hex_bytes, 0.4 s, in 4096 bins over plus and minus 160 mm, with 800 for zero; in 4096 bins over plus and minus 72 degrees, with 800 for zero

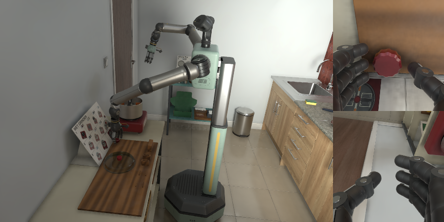R -141 550 2209, -28 96 -4, 12 -1 -99, 19, tips 0 -19 145, 23 17 147, 0 18 147, -23 17 146. L -319 976 1553, 1 100 7, -18 7 -98, 53, tips 0 36 145, 23 -35 146, 0 -35 146, -23 -35 147. Base. Camera 1016, 2 43 90, 100 -5 0

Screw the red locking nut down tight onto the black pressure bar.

800800800800800800D868008008008008008008008008008008008007F77FF833800800800A4A8007EE805800829801800826801800826801800800800
